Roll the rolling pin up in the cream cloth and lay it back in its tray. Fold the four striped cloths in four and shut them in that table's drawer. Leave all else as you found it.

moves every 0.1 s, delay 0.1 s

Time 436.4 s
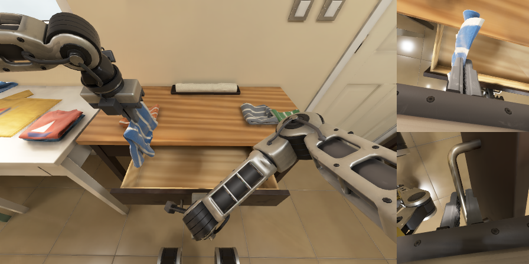C546 R501640286501595531500469595011e557557302 L453568328500596529600500500003e390509278 E500546

R502504482
R502504486
R502504489496500500500
hold
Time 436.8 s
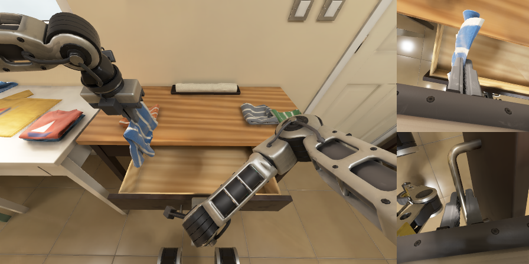C546 R501640282500596528500472596011e557558302 L453568328500596529600500500003e390509278 E500546

hold
R502504493497500500510
R502504495497500500519
R501502498
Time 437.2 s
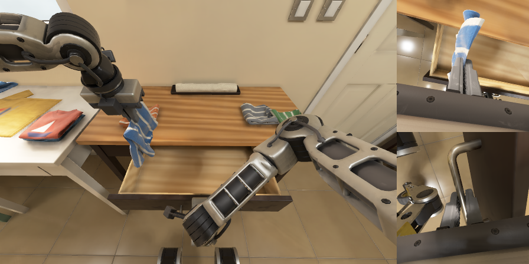C546 R502640282500596527500473596014e557558302 L453568328500596529600500500003e390509278 E500546

R500498502
R500493499
R500486496
R500477493
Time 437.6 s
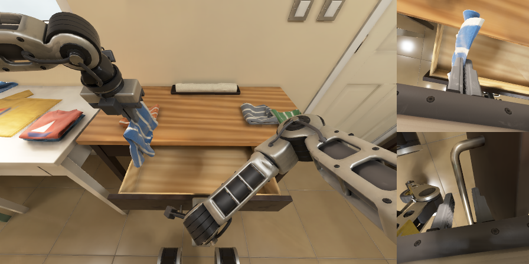C546 R502639281500597525500475597030e558557303 L453568328500596529600500500003e390509278 E500546

R500470491
R500468492
R500467495
R503467500500502500500
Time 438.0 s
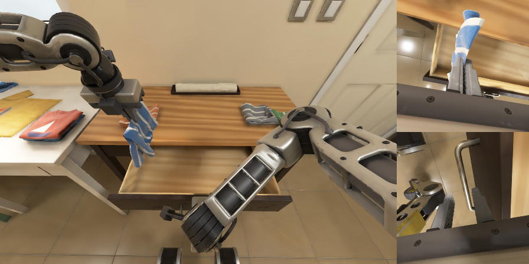C546 R502627278500597525500475597030e558552304 L453568328500596529600500500003e390509278 E500546

R508467506499505501503
R514465512499509502500
R519463517499512503500e532472500
R523465521499514503500
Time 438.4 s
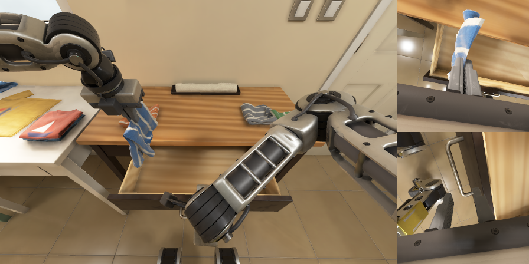C546 R505612280500597524508476597033e564544306 L453568328500596529600500500003e390509278 E500546

R524468523499515503500
R524474524499515503500
R524481525499514504503
R523488527500514504500
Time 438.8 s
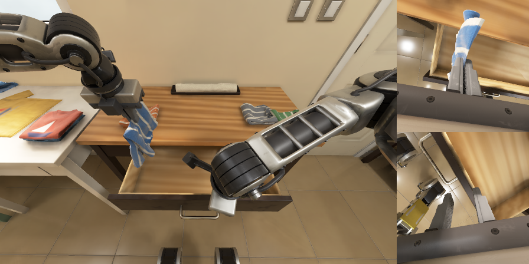C546 R516598290500597522531479593033e582533302 L453568328500596529600500500003e390509278 E500546

R522492530501513503500
R521494533502513503500
R522494536503513503500
R523495539503513503500
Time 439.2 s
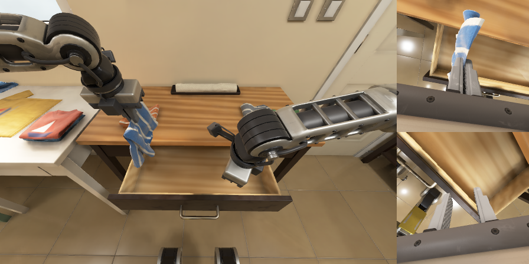C546 R526593303499597523550480584036e598531295 L453568328500596529600500500003e390509278 E500546

R523496541503514504503
R522496543504514504500e514497488
R522497544504514503500
R521498544504513503500
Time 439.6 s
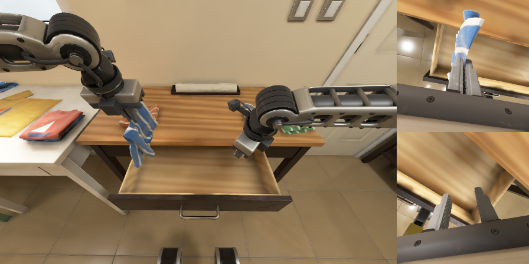C546 R537591324499596529570480569039e606530287 L453568328500596529600500500003e390509278 E500546

R520498543504513504500
R518499541504514504500
R516500540503514504503
R515502540503514505500
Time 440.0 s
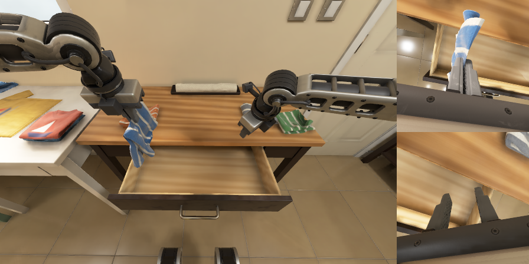C546 R545590340500594533582481554039e607531287 L453568328500596529600500500003e390509278 E500546

R514504541503514506500e493501507
R513507542503515506500e489504509
R512509543503515506500e486509511
R511511542502515506500e483509513
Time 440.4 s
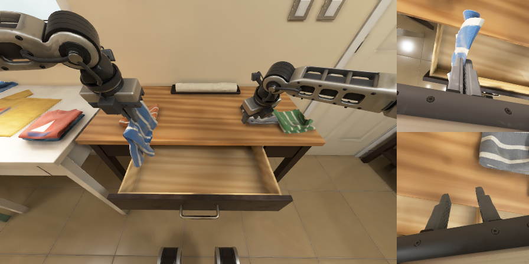C546 R551592359500593536593487533042e604532290 L453567328500596529600500500003e390509278 E500546

R511512540502515506503e481509514
R510511538503514506500
R508510533503512505500
R507510527502510504500
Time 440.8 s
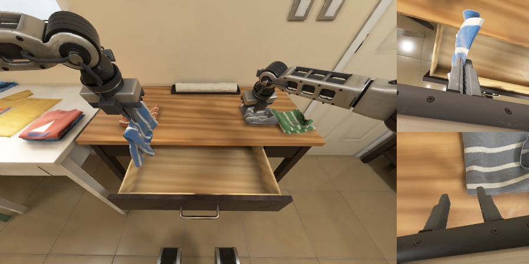C546 R556597377500592539599496511045e596536295 L454567328500596529600500500003e390509278 E500546

R505507520501508503500
R502503511
hold
R499500500501500500500
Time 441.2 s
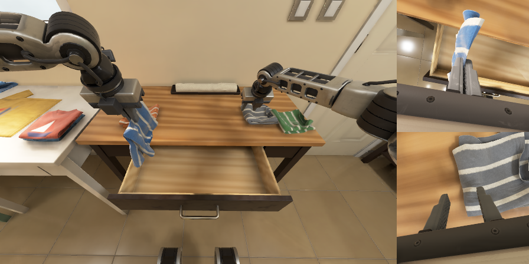C546 R559600386500591540600500499045e589539299 L453567328500596529600500500003e390509278 E500546

hold
hold
R501502502500500500503 L508503498
R503502504 L517507496
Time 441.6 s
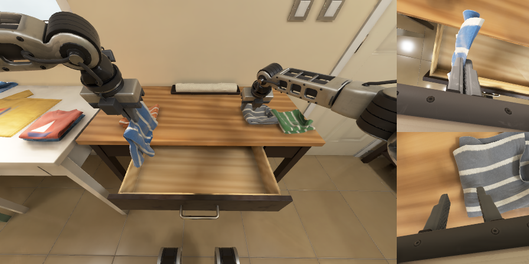C546 R558600386500591541600500499045e589539299 L453567328500596529600500500003e390509278 E500546

R503503505501500500500 L524510495
R504503506 L527512494
R504504507501499500500 L530514493
R504504508501500500500 L531515493
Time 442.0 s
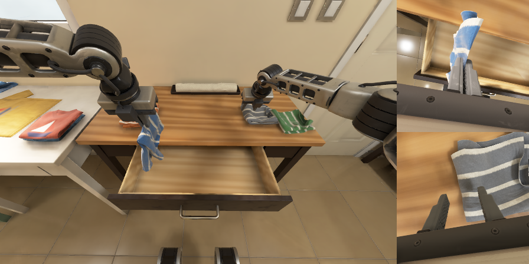C546 R560601388500591542600500499048e588540299 L463572326500596529600500500003e396508285 E500546

R504505506501500500503 L528517494
R502506504 L524518496e522502516
R502507503501500500500 L521522497e521504515
R501509502 L519526498
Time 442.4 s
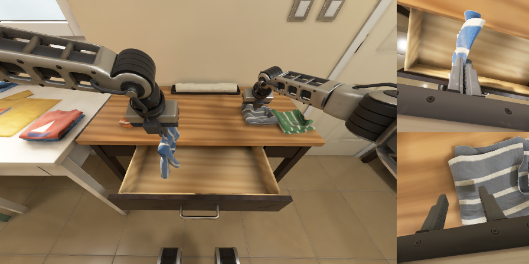C546 R561604391500590543600500500051e585542300 L477580323500596529600500500003e409510295 E500546

R501511502 L517531499
R500513502 L516534499
R500513501 L515535499
R501512501 L513533499
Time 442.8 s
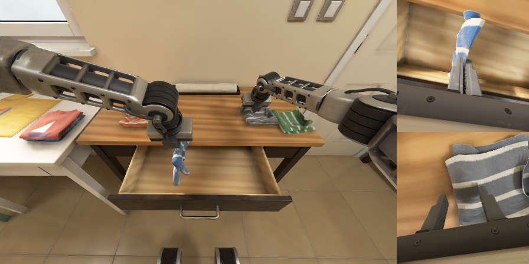C546 R562609391500590543600500500051e584544301 L483593323500596529600500500003e415516300 E500546

R501510501 L510527499
R500508500 L507521499
L504511500
R500501500
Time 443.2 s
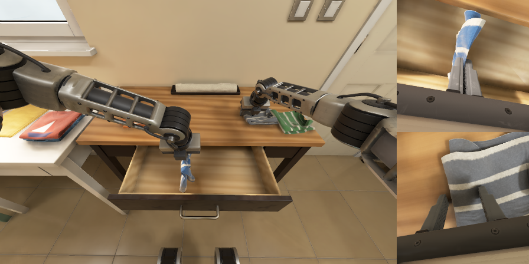C546 R562613392500590543600500500051e582547301 L488605322500596529600500500003e421524303 E500546

L500500500e501496500
hold
hold
hold
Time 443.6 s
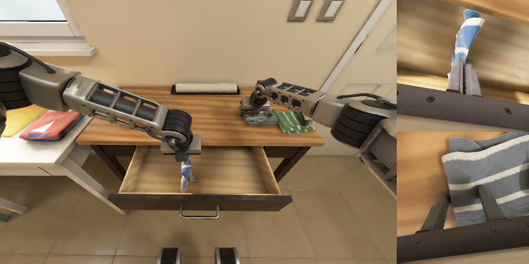C546 R562613392500590544600500500051e582547301 L488606322500596529600500500003e422523304 E500546

hold
hold
R500502501
R500503501
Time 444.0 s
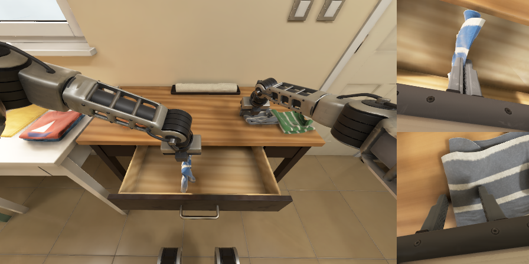C546 R562613392500590544600500500051e582547301 L488606322500596529600500500003e422523304 E500546

R500503501500500500491
R501504501
R502503500499500500492
R504504500
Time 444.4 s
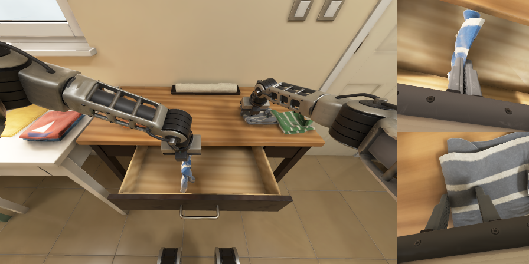C546 R562613392500590544600500500042e581547301 L488606323500596529600500500003e422523304 E500546

R504504500500500501491
R505504499
R505504499499500500492
R505504500
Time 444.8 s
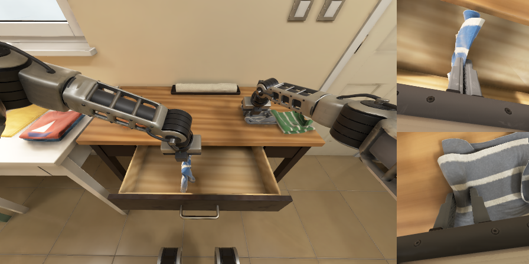C546 R563613393500590544600500500024e582547301 L488606322500596529600500500003e422523304 E500546

R504504500499500500493
R506505499500500500500
R506505499500500500495
R506505499499500500495
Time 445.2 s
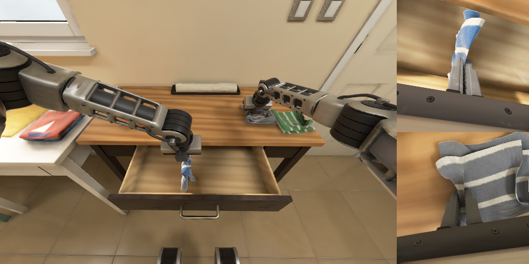C546 R565613393500590544600500500010e582547301 L488606322500596529600500500003e423523304 E500546

R506505499
R505505499
hold
R502505499499500499490
